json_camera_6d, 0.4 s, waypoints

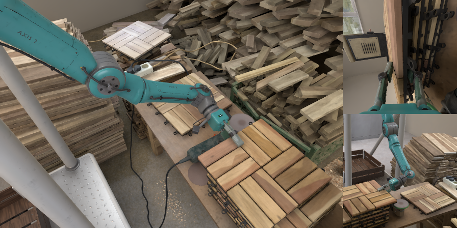R 228 107 886, 53 77 -36, -8 47 88, 34. Camera 882, -7 -67 -74
{"arm": {"position": [0.228, 0.107, 0.886], "rotation": [-0.843, 0.437, -0.314, -0.083, 0.471, 0.878], "gripper": 0.034}}

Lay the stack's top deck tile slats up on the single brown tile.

{"arm": {"position": [0.227, 0.091, 0.869], "rotation": [-0.846, 0.433, -0.312, -0.116, 0.421, 0.900], "gripper": 0.000}}
